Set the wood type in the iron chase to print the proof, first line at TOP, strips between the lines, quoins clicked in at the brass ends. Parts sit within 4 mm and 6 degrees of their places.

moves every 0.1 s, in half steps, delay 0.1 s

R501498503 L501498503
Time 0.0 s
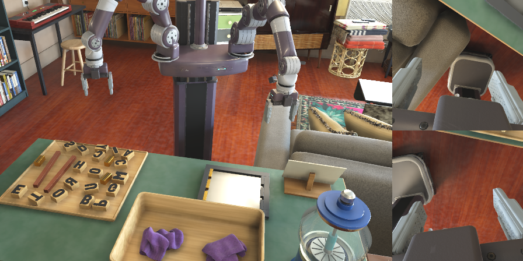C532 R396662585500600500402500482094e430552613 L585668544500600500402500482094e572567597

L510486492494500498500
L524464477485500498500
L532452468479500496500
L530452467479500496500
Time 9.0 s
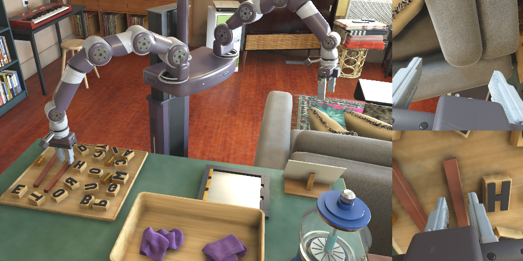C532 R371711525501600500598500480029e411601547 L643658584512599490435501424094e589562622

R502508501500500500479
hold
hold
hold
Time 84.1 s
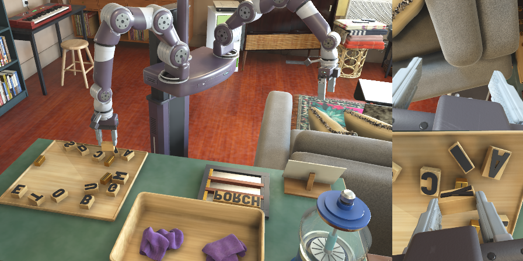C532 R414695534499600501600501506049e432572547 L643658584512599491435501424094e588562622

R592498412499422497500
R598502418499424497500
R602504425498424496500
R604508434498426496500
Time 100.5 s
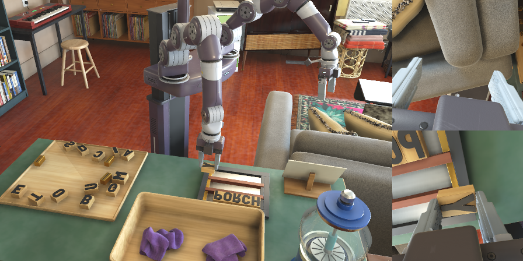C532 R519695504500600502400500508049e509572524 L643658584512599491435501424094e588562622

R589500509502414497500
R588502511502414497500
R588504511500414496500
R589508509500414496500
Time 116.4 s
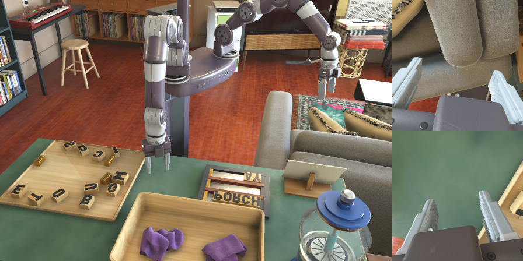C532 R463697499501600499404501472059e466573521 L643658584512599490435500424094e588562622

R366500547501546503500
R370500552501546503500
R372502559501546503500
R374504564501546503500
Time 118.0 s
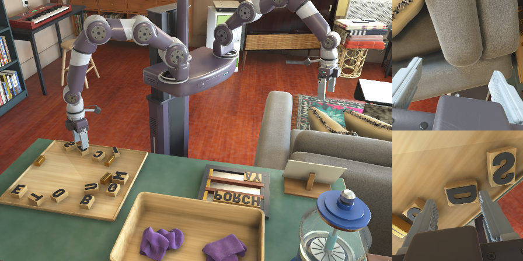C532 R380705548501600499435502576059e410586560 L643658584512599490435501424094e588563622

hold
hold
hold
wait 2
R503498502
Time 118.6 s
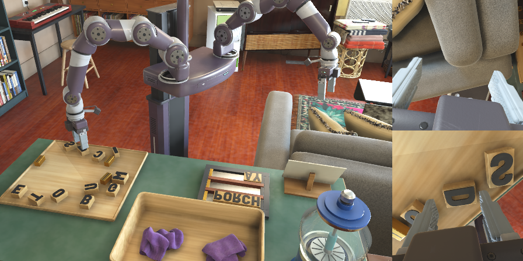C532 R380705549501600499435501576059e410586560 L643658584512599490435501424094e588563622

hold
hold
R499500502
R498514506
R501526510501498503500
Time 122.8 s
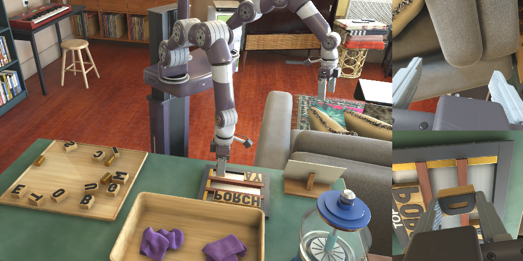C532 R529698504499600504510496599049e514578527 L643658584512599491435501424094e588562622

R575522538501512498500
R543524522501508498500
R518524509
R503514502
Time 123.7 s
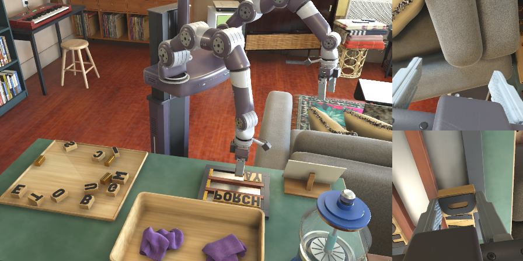C532 R546705512501600505519495598049e525585531 L643658584512599490435500424094e588562622

R497510498
R499518494
R499516494498500499500
R499508494
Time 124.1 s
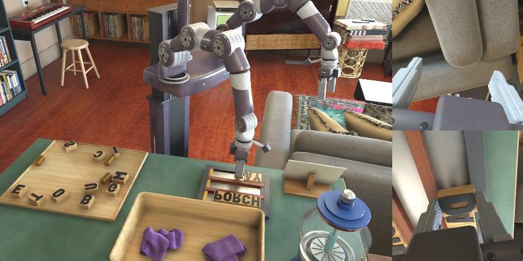C532 R545707511501600505519495598049e526587530 L643658584512599490435500424094e588562622

R498510496493500500500
R500518500489500502500
R503516502
R504510500
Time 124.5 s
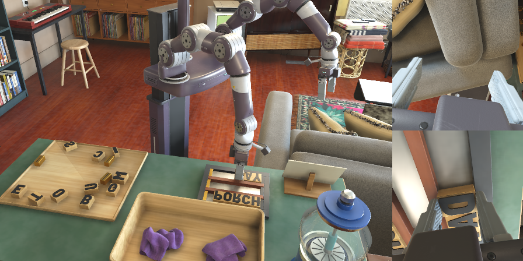C532 R546710510500600501519499598049e527589530 L643658584512599490435500424094e588562622

hold
hold
R499500502498500499500
hold
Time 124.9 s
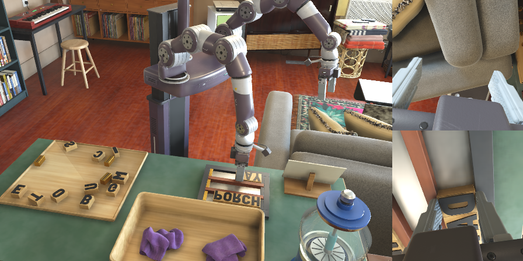C532 R546712510500600500519500598049e528590531 L643658584512599490435500424094e588562622

hold
R499500502500500500510
hold
R500494500
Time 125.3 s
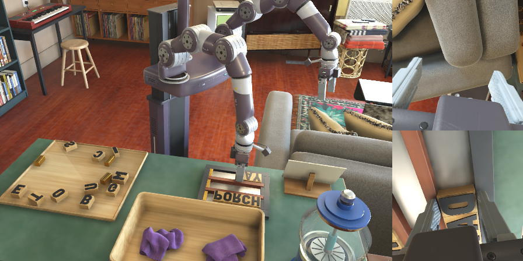C532 R546712510500600499519501598059e528590531 L643658584512599490435500424094e588562622

R499476502
R494458498500500500505
R467454488500502500500
R436456474
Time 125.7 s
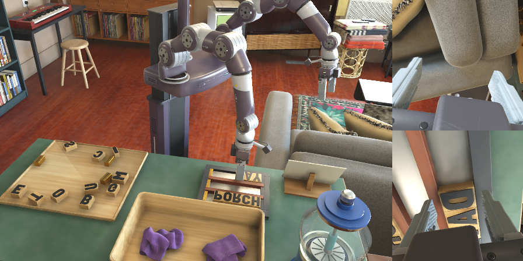C532 R546707510500600499519501598064e527586532 L643658584512599490435500424094e588562622

R405464463500504500500
R382472458
R370480462502504501500
R366484472502504501500
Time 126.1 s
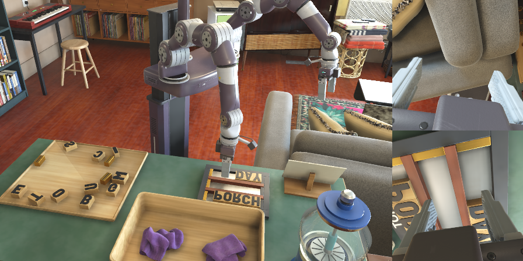C532 R528700503501600499521501598064e514578526 L643658584512599490435500424094e588562622

R365488481500504500500
R364490487499504502500
R363492496501504503500
R363494503501504503500
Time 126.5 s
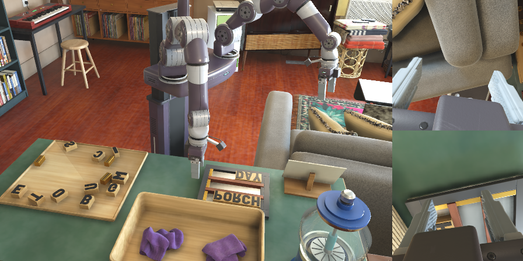C532 R500697498501600499524500597064e494574521 L643658584512599490435500424094e588562622

R361494509499504502500
R363496517501504503500
R366498528501504503500
R366498535501504503500
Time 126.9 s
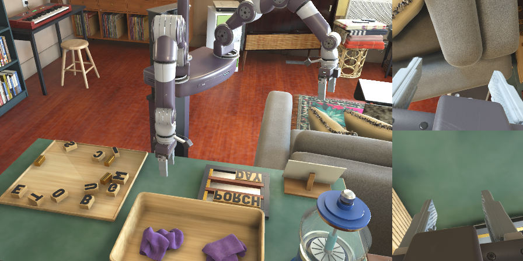C532 R468696500501600500527500596064e467573521 L643658584512599490435500424094e588563622

R367498541501504503500
R370500548501504503500
R374502557501504503500
R378502565501504503500
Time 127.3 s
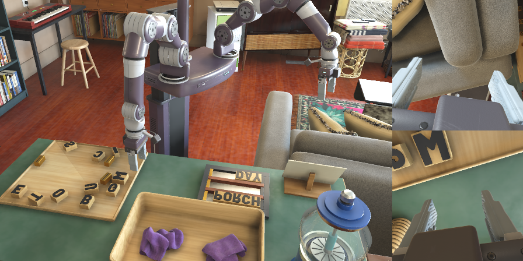C532 R444696508501600500529500596064e451573526 L643658584512599490435500424094e588563622

R382504570501504503500
R385506576501506503500
R392510583
R402514587502504501500
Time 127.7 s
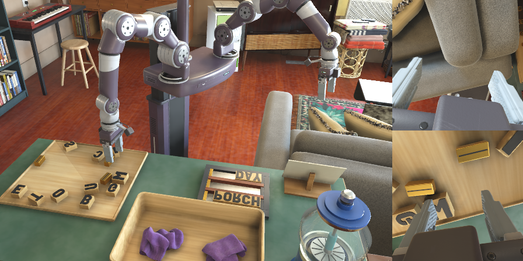C532 R416698524501600500533500594064e429575540 L643658584512599490435500424094e588563622

R419516579
R439520563501502503500
R461520542501502503500
R482520521
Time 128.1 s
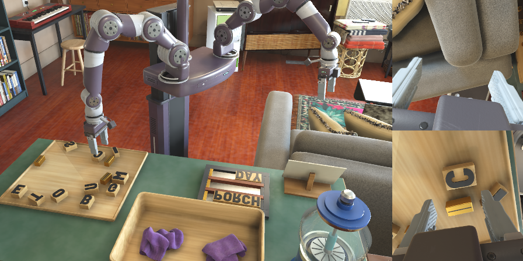C532 R401702538501600500535500594064e419579550 L643658584512599490435500424094e588563622

R495512508
hold
hold
hold
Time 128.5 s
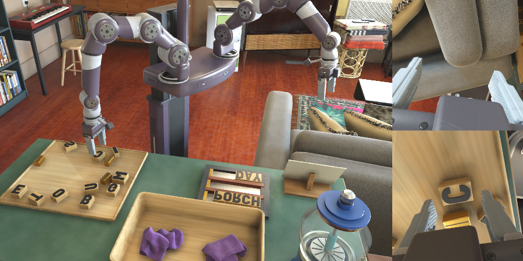C532 R400704540500600500535500594064e418581550 L643658584512599490435501424094e588563622

R497516501500500500496
R497532498499498502500
R500534500
R500524500
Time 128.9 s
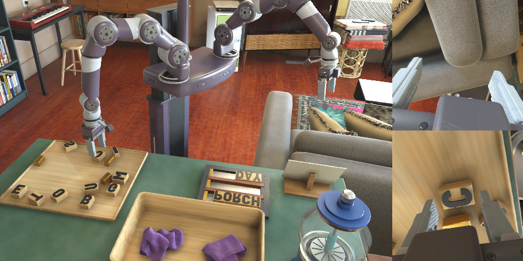C532 R399708540500600500535500594060e417584549 L643658584512599490435501424094e588563622

R502514501
R501506503500500500480
hold
R501500503
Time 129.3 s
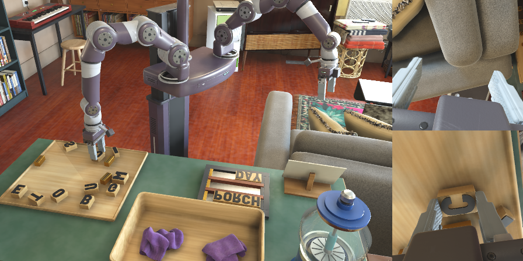C532 R399712539500600500534500594049e416587549 L643658584512599490435501424094e588563622

hold
R502496501
R502478501
R503458499500498500500
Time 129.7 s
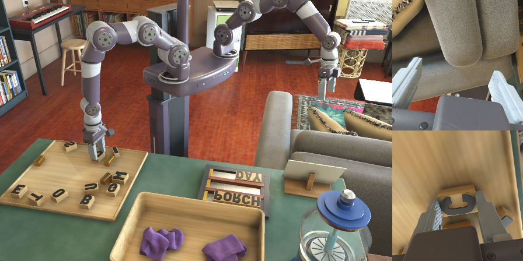C532 R399711539500600500534500594049e416587549 L643658584512599490435501424094e588563622

R513450491500490500500
R526454478501476498500
R549462457501458498500
R573470437501440498500
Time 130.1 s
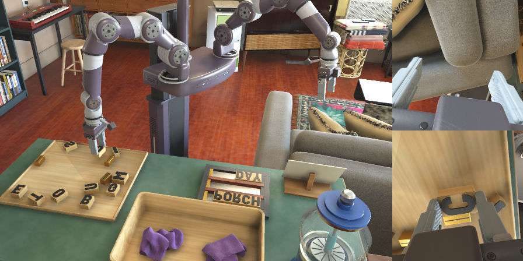C532 R402702537499600500526500597049e420579548 L643658584512599490435501424094e588563622

R591476428501428498500e562474435 Le500502500
R602482425502424497500
R608486427502422497500
R613488430500424496500
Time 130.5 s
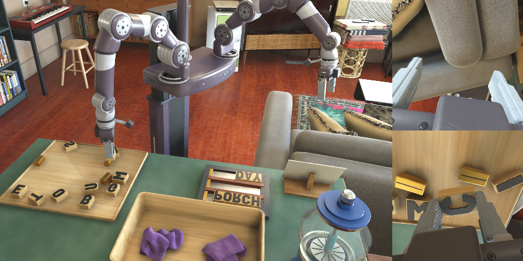C532 R419697522499600502478498597049e433574536 L643658584512599491435501424094e588563622

R617490435502426494500
R617492439502426494500
R618494442500426496500
R620496446499428494500
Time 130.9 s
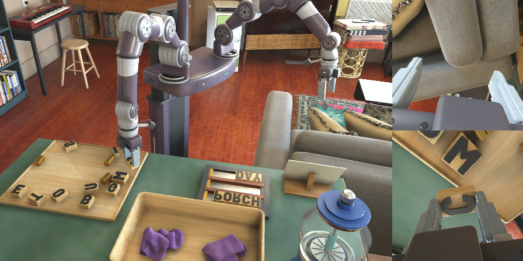C532 R444696508500600504430497571049e452572525 L643658583512599491435501424094e588563622

R624496451500428493500
R627496457502428494500
R628498463502430494500
R630498464500430493500
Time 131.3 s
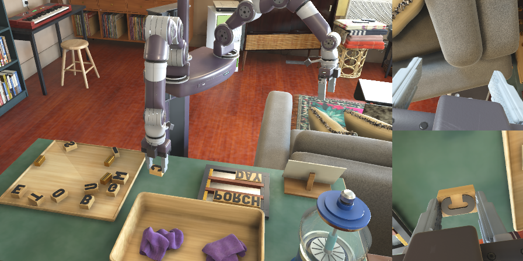C532 R469695497500600505403498526049e472573519 L643658583512599491435501424094e588563622

R631500470501432491500
R632500475501432491500
R632502480500432493500
R633502485500430493500
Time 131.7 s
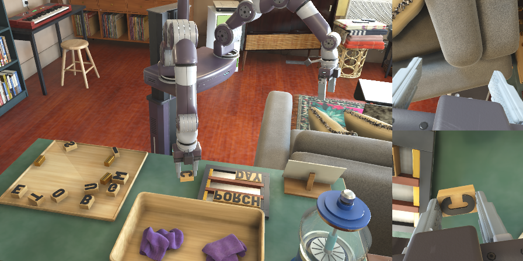C532 R497695490500600507403502476049e490576518 L643658584512599491435501424094e588563622

R634504491501430491500
R634506495501432491500
R632508501501432491500
R631510507501432491500
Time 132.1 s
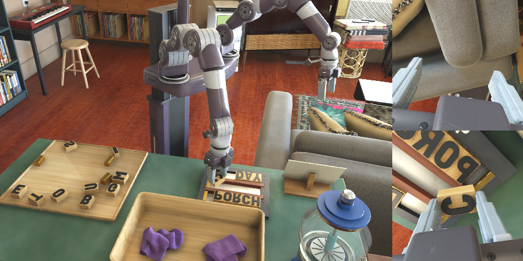C532 R525696487501600508427506432049e507582519 L643658584512599491435501424094e588563622

R621512511501438491500
R606514513500446493500
R584516513500456493500
R563520512500466493500
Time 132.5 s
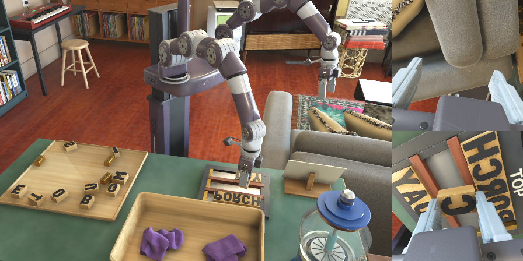C532 R552699489501600510468510406049e524594523 L643658584512599490435501424094e588562622

R535524508499480494500
R512522503
R502514501
hold
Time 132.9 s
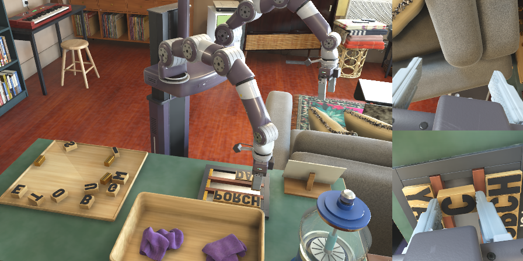C532 R559704490502600510480510402049e526599524 L643658584512599490435500424094e588562622

hold
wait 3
R496498502
hold
hold
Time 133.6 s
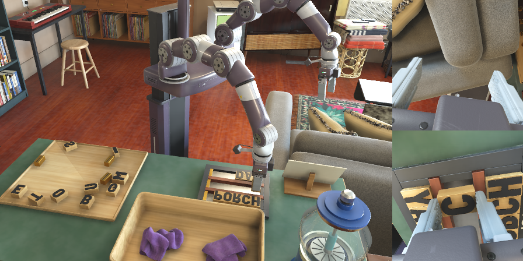C532 R559704490502600510480510402049e526599524 L643658584512599490435500424094e588562622

hold
R502510501500498500500
R502522501
R501518498
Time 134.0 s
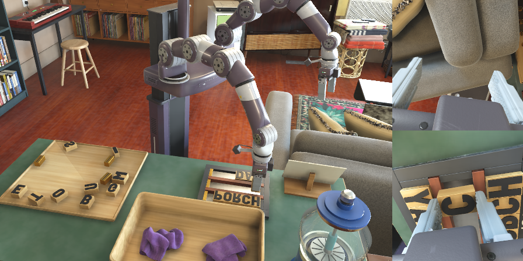C532 R559705490502600510481510402049e526600524 L643658584512599490435500424094e588562622

R500508496498500499500
R498512499487500501500
R499520502479500503500
R503516502485500502500
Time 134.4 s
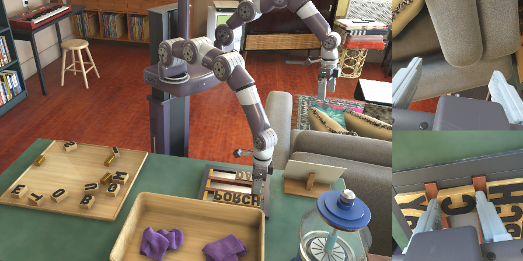C532 R559709490502600507481507402049e527602524 L643658584512599490435500424094e588562622

R504510500
hold
R503502499498500499500
hold
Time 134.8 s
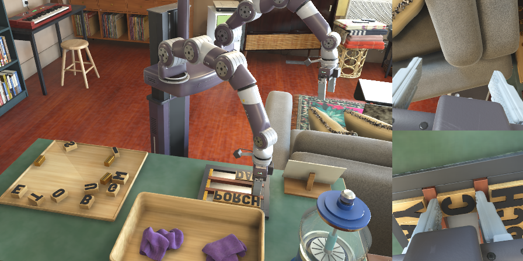C532 R560711490500600500481500402049e529603526 L643658584512599490435500424094e588563622

hold
R500498500500500500500
hold
hold
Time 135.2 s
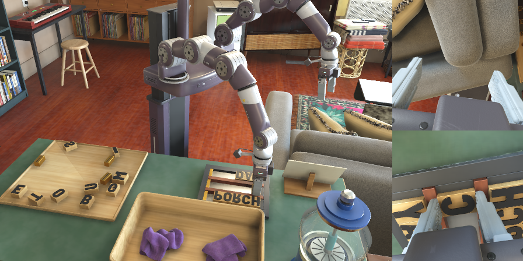C532 R560711490500600500481500402049e529603526 L643658584512599490435500424094e588563622

hold
R499498502500500500500
hold
hold
hold
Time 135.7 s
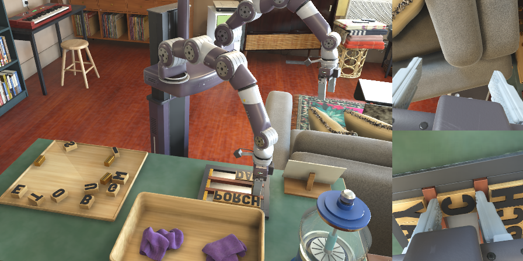C532 R560711490499600500481499402049e529603526 L643658584512599490435500424094e588563622

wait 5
R499498502500500500510
hold
hold
hold
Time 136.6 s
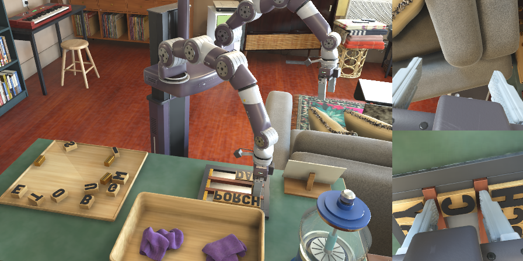C532 R560711490499600500481500402059e529603526 L643658584512599490435500424094e588562622

R499490502
R500474500499500497500
R486460496499506497505
R458458492501518498500
R425464490500530500500
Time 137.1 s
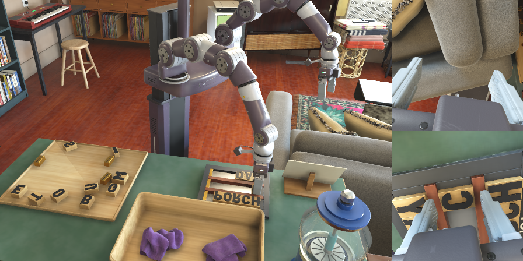C532 R559707490500600499480499402064e528598526 L644658584512599490435500424094e588562622

R396470488500540500500
R378476491500548500500
R368480494502552501500
R369484502502552501500
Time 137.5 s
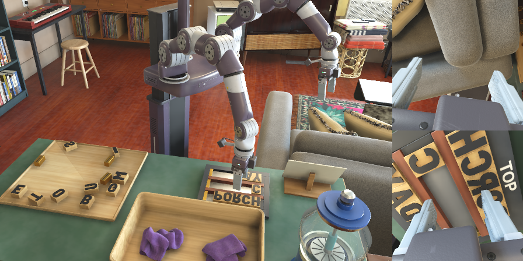C532 R539701487501600499454500411064e517587523 L643658584512599490435500424094e588562622

R369488509502552501500
R369490516502552501500
R367492522501552503500
R369492528501554503500
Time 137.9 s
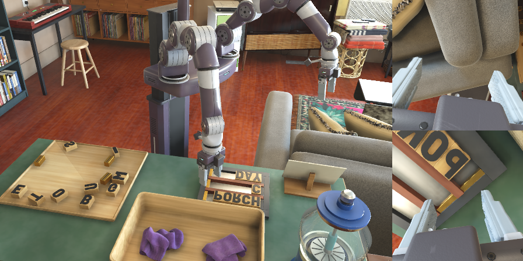C532 R512698489502600500424501435064e500579519 L643658584512599490435500424094e588563622

R371494534502554501500
R373496543502554501500
R376496546501554503500
R378496553501556503500
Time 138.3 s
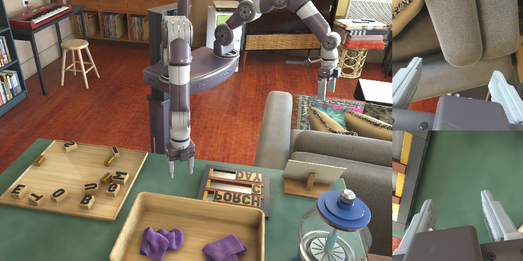C532 R485697495502600500405502469064e482574519 L643658584512599490435500424094e588563622

R380498561502558501500
R384500566502558501500
R388500571501558503500
R390502579501560503500
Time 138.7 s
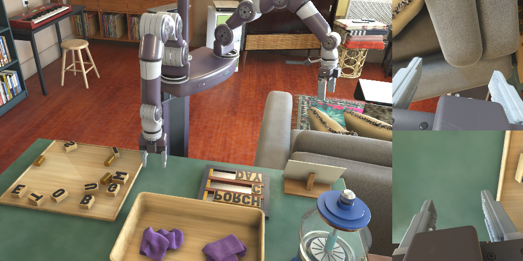C532 R460697507502600500400502509064e463572524 L643658584512599490435500424094e588563622

R394504584502562501500
R398506589502562501500
R404510595502564501500
R415512595502562501500
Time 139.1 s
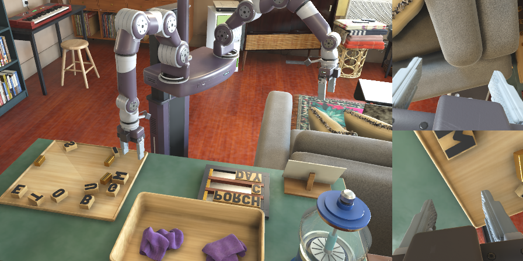C532 R437697523501600500414501551064e444572535 L643658584512599490435500424094e588563622

R429516592502560501500
R441518581501552503500
R458522566501542503500
R474522548502530501500
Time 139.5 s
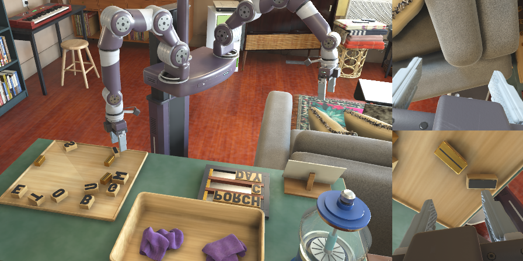C532 R421700541501600500443501582064e430574548 L643658584512599490435500424094e588563622

R486522529502516501500
R494518513501506503500
R501510506
hold
